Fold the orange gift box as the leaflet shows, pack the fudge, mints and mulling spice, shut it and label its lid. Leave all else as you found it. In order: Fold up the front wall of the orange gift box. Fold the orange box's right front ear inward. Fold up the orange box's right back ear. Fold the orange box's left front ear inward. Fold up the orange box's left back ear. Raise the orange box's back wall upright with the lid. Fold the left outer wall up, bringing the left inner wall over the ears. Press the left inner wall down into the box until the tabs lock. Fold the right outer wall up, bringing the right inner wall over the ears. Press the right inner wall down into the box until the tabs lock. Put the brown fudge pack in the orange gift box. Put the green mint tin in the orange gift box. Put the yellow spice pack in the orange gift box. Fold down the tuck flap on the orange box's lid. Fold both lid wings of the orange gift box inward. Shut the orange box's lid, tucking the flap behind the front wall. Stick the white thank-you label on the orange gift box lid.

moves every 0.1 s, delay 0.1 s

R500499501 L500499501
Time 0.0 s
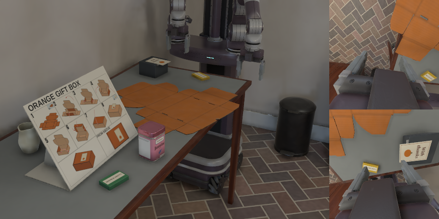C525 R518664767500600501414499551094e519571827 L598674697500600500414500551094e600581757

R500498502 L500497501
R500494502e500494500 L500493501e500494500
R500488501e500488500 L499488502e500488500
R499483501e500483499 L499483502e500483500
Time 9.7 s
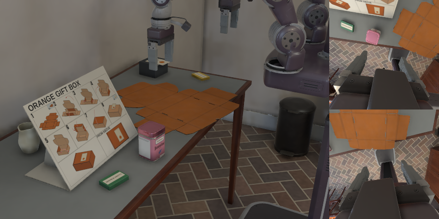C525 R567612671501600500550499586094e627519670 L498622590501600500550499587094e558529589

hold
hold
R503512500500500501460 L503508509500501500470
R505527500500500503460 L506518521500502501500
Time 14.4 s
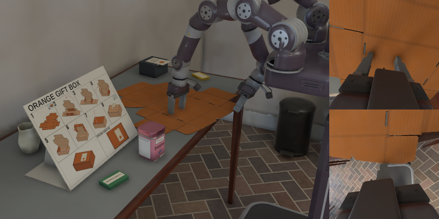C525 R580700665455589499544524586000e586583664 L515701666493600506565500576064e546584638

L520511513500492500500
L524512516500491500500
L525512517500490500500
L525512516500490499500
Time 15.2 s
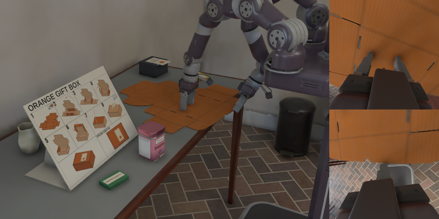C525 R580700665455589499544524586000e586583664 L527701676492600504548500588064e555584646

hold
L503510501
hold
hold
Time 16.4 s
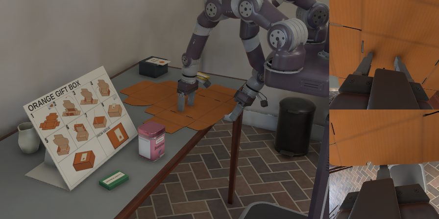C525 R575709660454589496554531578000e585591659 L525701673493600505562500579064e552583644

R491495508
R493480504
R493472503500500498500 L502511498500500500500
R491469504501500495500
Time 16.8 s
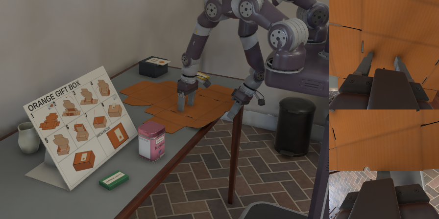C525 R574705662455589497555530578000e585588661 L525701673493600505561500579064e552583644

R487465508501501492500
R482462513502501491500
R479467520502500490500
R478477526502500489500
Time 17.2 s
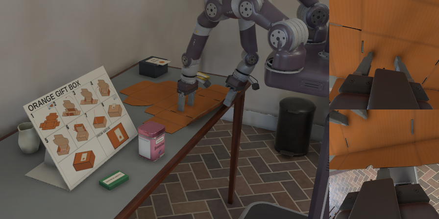C525 R568691666466594499558521579000e586570665 L525701673493600506561500579064e552583644

R479487534502501488500
R482496539502501488500
R483505538502500491500
R486513535502500494500
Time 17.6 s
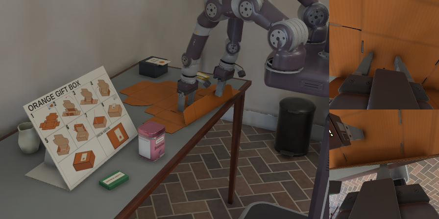C525 R561688680483598502561509579000e585562676 L525701673493600506561500579064e552583644

R490516527
R494515519
R498511514
R503507512
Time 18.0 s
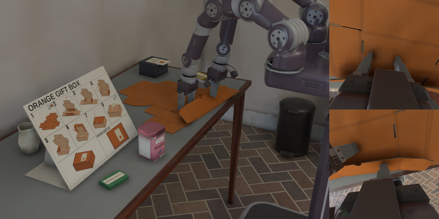C525 R557692687486599503561506579000e583568682 L525701673492600506561500579063e552584644

R515496507500501501500
R527486503501501503500
R538484498502501505500
R545489494503501506500
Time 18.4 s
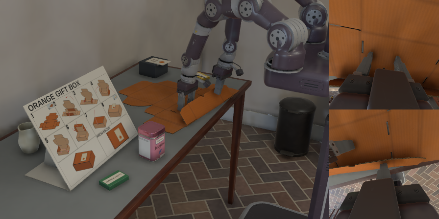C525 R566688688481598504561508579000e587563683 L525701673493600505561500579063e552583644

R548500495503500506500
R545511500503500506500
R531519509504500507500
R515522518504501507500
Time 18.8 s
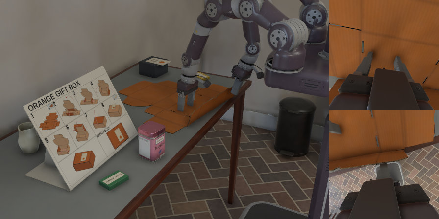C525 R583690688473596508560511579000e590564684 L525701673493600506561500579063e552583644

R500519525504501504500
R489512529503500500500
R479505526501500495500
R472500520499500492500
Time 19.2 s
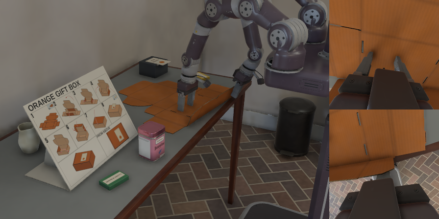C525 R582697699469594512560509579000e591574694 L525701673493600505561500579063e552583644

R466494510496500490500
R464489501494501489500
R466487491495500489500
R470489483496500491500
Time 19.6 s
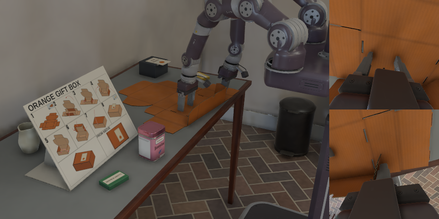C525 R567694701485599506561505579000e587569693 L525701673493600505561500579063e552583644

R477495475496500493500
R484501471497500495500
R491505471498500495500
R497506474499500496500
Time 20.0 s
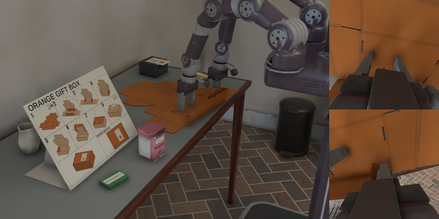C525 R560694692493600502562503579000e583569687 L525701673493600505561500579063e552583644

R501505482499500498500
R500502491
R491502504
R480503516500500501500
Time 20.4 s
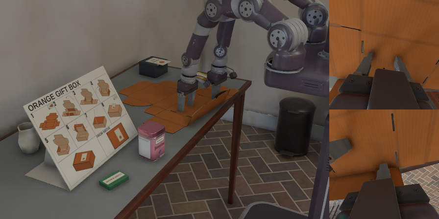C525 R559695686496600501562502579000e580571682 L525701673493600505561500579063e552583644

R472503530501500502500
R469503541502500502500
R476502549502500502500
R487500555502500503500
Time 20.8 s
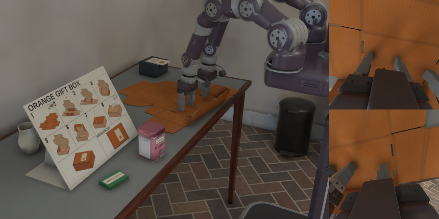C525 R548697700494600502562502579000e579576689 L525701673493600505561500579063e552583644

R495499558503500503500
R499500558503500502500
R500501558503500502500
R502504554503500502500
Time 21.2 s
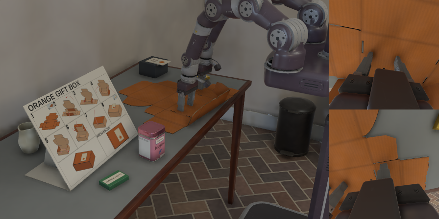C525 R546697724491599504561502579000e582580703 L525701673493600505561500579063e552583644

R503507541503500502500
R504510526
R502510513502500501500
R501508504
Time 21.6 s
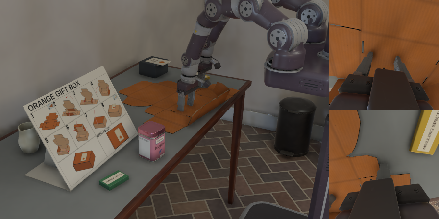C525 R547701740488599507561502579000e586587713 L525701673493600505561500579063e552583644

R500504500
hold
hold
R495501496500501500500
R490499492500502500500
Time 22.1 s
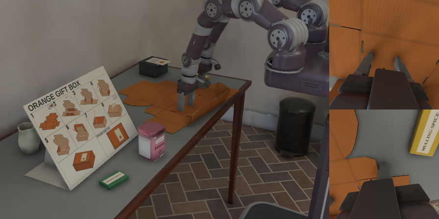C525 R547701740488599508561501579000e586588713 L525701673493600506561500579063e552583644

R490498493
R496498497
R498498498
hold
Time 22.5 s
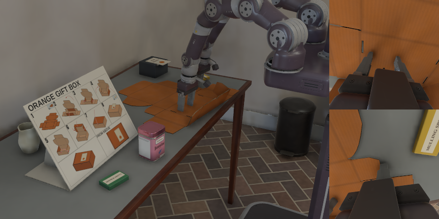C525 R545701738489599508563501578000e585588711 L525701673493600505561500579064e552583644

R498499498499501501500
hold
hold
R497495497
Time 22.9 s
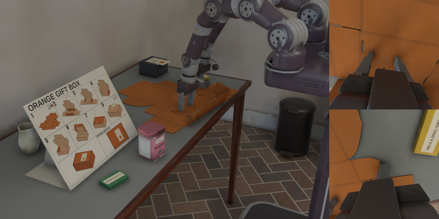C525 R545701738489599508563501577000e585588711 L525701673493600505561500579064e552583644

R497490497
R496482495
R494476492
R490474488
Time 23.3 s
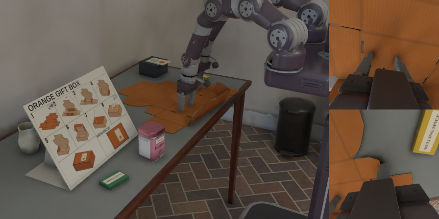C525 R544697738489599508563501577000e585584711 L525701673493600505561500579064e552583644

R487475484499500501500
R484480481
R483487479499500501500
R482496477
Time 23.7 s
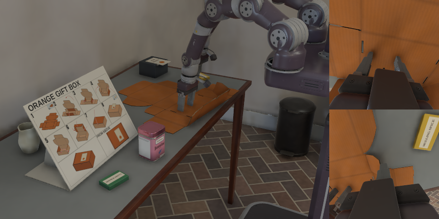C525 R539686732488599507563502577000e584575705 L525701673493600505561500579064e552583644

R481501476499500501500
R480509475498500501500
R480516475
R483521478
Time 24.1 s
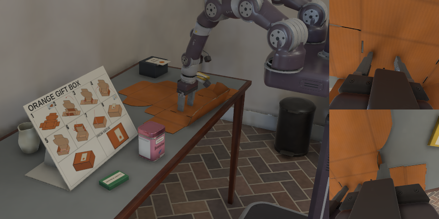C525 R532687723487599506563503577000e580578700 L525701673493600505561500579064e552583644

R487523483
R492521489499499501500
R496517494
R498513497
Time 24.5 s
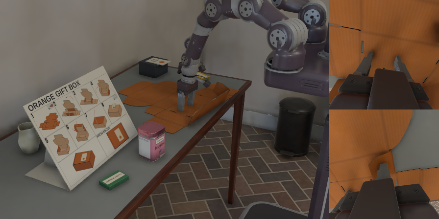C525 R526696716487599505563504578000e577588696 L525701673493600505561500579064e552583644

R499508499 L502509497
R501498497 L502501498500500500500
R503491493 L501491499500499500500
R509483485 L498478497501499500500
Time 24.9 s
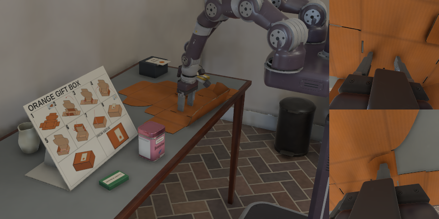C525 R526699715487599504563505578000e577590696 L525701673493600505561500579064e552583644

R516478479 L497469494
R519478476 L499477494501500499500
R517482478499500500500
R510490487
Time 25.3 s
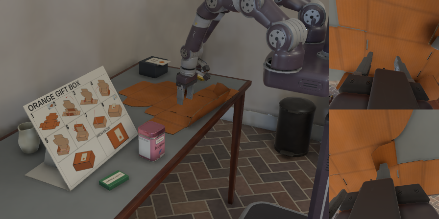C525 R532690706486599505563505578000e579575691 L524692672494600507560498580064e552574641

hold
R501500499
hold
hold
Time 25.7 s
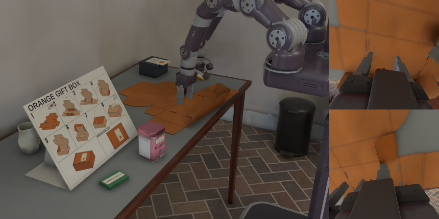C525 R533689704486599504563506578000e579574690 L524692672494600506560498580064e552574641

hold
L502499499
hold
hold
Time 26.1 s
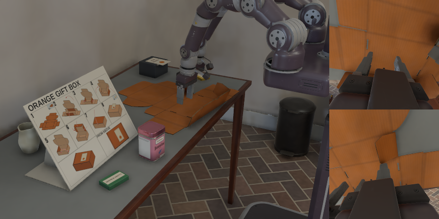C525 R533689704486599504563506578000e579574690 L524692672494600506560498580064e552574641

hold
R505506493501500499540 L502489492501500501460
R510514486501499498500 L505478483501500502460
R515521480501499498500 L511473472502500503460
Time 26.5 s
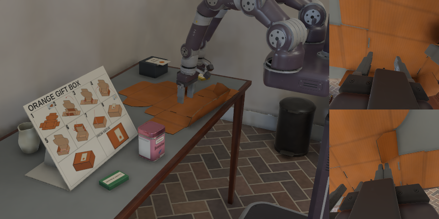C525 R535692701488599504562504578036e578576688 L525688668493599507560498580035e553569639

R517522477501499498500 L518475462503500504465
R516516479502498498500 L524484456503500504500
R513509484502498498500 L528494454503500504500
R507505492e500502495 L529499454501500505500e504488485
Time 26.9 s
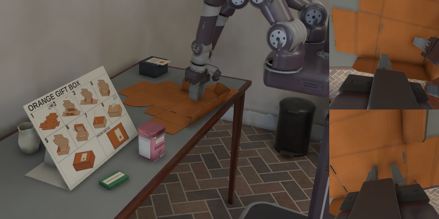C525 R541699693491599507560500580040e577580683 L534681651487598512560498580000e557556630

R503506497 L529500453500500506500
R501508500 L529501453500500505500
R502509499 L528504453501499504500
R502509499 L520515458502499505500
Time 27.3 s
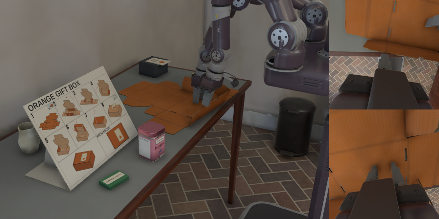C525 R541701692491599507560500580040e577581682 L545681634480597514560501580000e558554626

L508527468502500505500
L491532487501500504500
L478529506501500502500
L478519516502500502500
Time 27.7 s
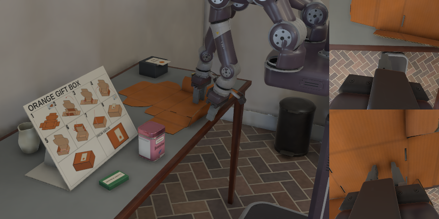C525 R541701692491599507560500580040e577581682 L544693624474595516560502580000e550569621

L483507518502500503500
L479504514501500503500
L471506510500500501500
L469504514498500497500
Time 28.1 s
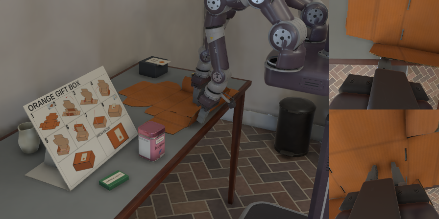C525 R541701692491599507560500580040e577581682 L536696630471594518560503580000e549572622

L472499521496500493500
L480493528495500490500
L488489533494500489500
L500487534494500490500
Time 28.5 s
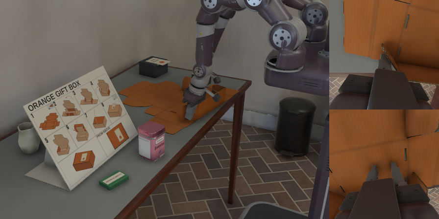C525 R541701692492599507560500580040e577581682 L526695641484598511560501580000e547570627

L509488533495500491500
L517495528496500493500
L522501523497500495500
L525506515498500496500
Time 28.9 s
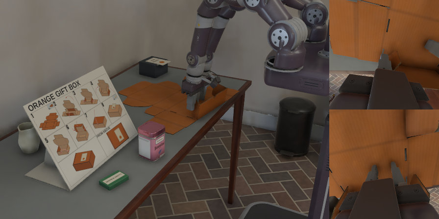C525 R541701692492599507560500580040e577581682 L532693653494600505560500580000e551569635

L524507508498500497500
L518505504
L509502502
L494502507
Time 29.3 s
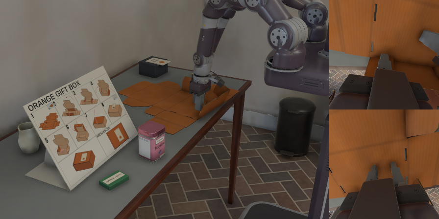C525 R541701692492599507560500580040e577581682 L539695656497600503560500580000e555571639

L478502514501500500500
L463503519501500501500
L452503518501500502500
L446502508501500503500
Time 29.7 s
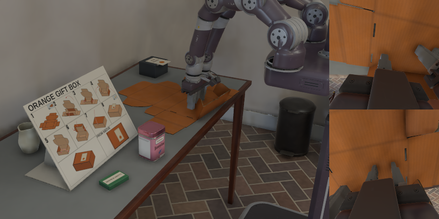C525 R541701692491599507560500580040e577581682 L528696662496600503560500580000e552574639

L443500497501500504500
L443499489502500504500
L443499486502500504500
L445501484501500504500
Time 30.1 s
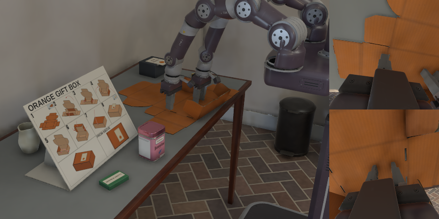C525 R541701692492599507560500580040e577581682 L504697661492600506560500580000e543582634

L448503483501500504500
L461507486
L475510489
L488510494500500502500
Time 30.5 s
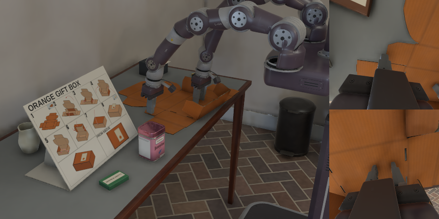C525 R541701692492599507560500580040e577581682 L485699655489599507560501580000e535592627

L496508498
L500504499
hold
hold
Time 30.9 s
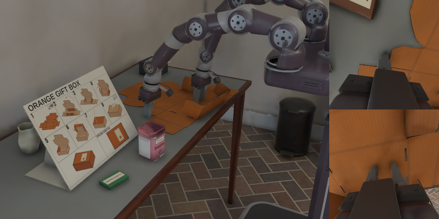C525 R541701692492599507560500580040e577581682 L483702654488599507560502580000e534596626

L500500500
hold
hold
L499501501
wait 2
L501500506
L503499511
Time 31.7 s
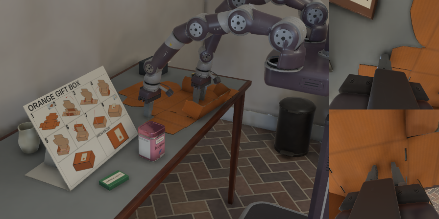C525 R541701692491599507560500580040e577581682 L483702654488599507560502580000e534597626

L503499509
L502498504
R502509499
R502509499499500500500
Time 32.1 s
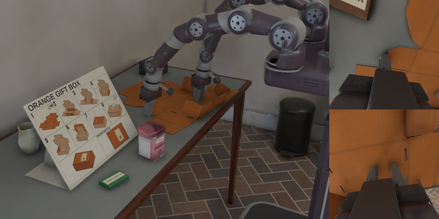C525 R541701692492599507560499580040e577581682 L484702656487599506560503580000e535596627

hold
hold
hold
hold
Le502505498
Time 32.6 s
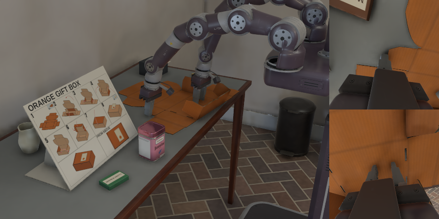C525 R541701692492599506560500580040e576581683 L484702656487599506560503580000e535596627

L501499503
L502496503
L502491503
L504484505
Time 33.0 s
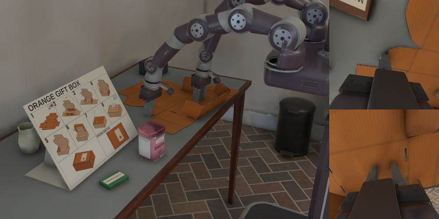C525 R541701692492599506560500580040e577581683 L484701656487599506560503580000e536597627

L506478508501500499500
L509475512
L513475516
L515480519501500499500
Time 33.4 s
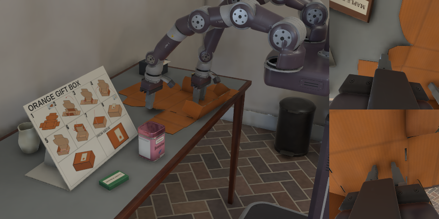C525 R541701692492599507561500580040e577581683 L485693658487599507560502580000e537589628

L516487521
L518496523502500499500
L518501525
L519508525501500499500
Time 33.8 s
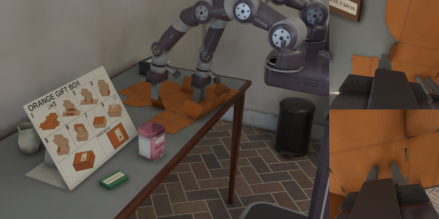C525 R541701692492599506561500580040e577581683 L492687667488599508560501580000e541583632

L520516525501500499500
L517521522
L513523518501500499500
L508521512
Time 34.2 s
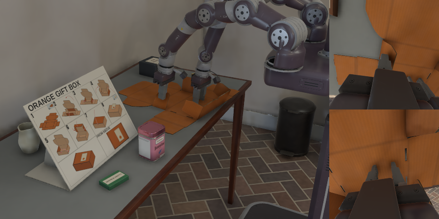C525 R541701692492599506561500580040e576581682 L500694678489599508560500580000e545591639

L505518506
L502513503
hold
L498486500
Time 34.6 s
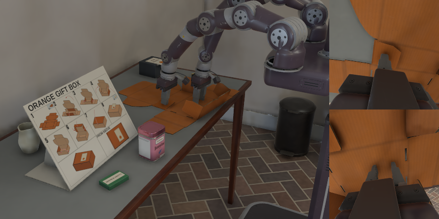C525 R541701692492599506561500580040e576581682 L502700680490599509560499580000e546596640

L494466500
L486454503
L479457505
L471472506
